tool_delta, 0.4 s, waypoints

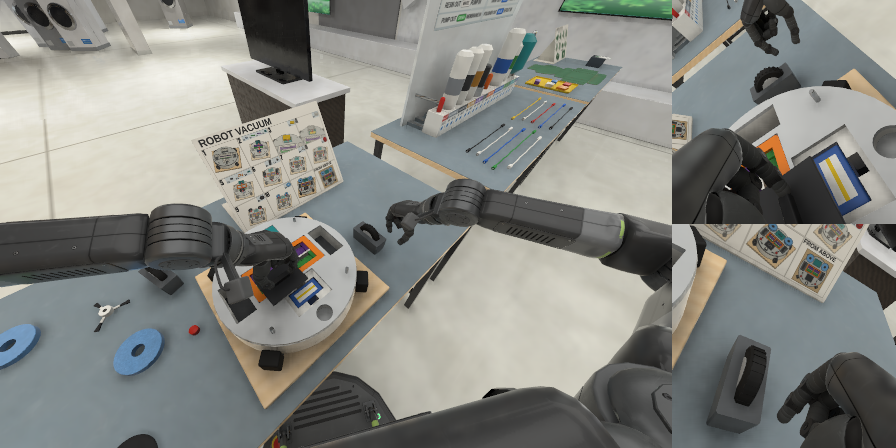R 168 482 392, -6 100 -3, -45 0 89, 19, tips 15 23 124, 15 70 126, 7 44 74, -10 40 66, -22 39 60. L -113 427 233, 0 100 -4, -71 -3 -70, 21, tips 15 -22 124, 15 -71 125, 7 -45 63, -10 -42 56, -22 -42 51. Base. Head -11 46. Camera 1380, 1 75 67, 100 -1 0

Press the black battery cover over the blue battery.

R499500500500500500501t500500500i500500500m500500500r500500500l501500499 L544471515500501506485t501483496i502517496m500500500r500500501l501501501 B500500500
